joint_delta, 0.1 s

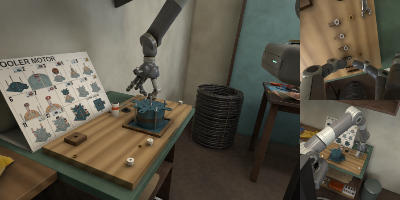R joints 34 61 9 84 -24 43 -3, 607 -286 54, 0 0 -100, 90 -44 0, 13, tips 0 -19 158, 30 123 158, 0 16 160, -30 123 159. Torso joints 885. Camera 305 635 379, 28 -90 -34, -95 -32 6

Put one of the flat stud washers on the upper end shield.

R500514499497502481504501t500500500i500502498m500500500r500502498
